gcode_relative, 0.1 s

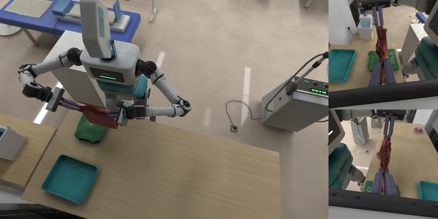R 368 -97 1111, -7 79 -61, 99 0 -11, 8. L 369 70 1111, -8 -79 -61, -99 0 12, 7. Base. Camera 770 455 2100, -45 -7 -89, -20 98 2

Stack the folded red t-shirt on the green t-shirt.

T1 G91 G1 X-7.8 Y-6.7 Z-2.8 A0.0 B0.8 C-0.1 S7.5
T2 G91 G1 X-7.5 Y-6.3 Z-2.8 A0.1 B0.8 C-0.1 S4.0
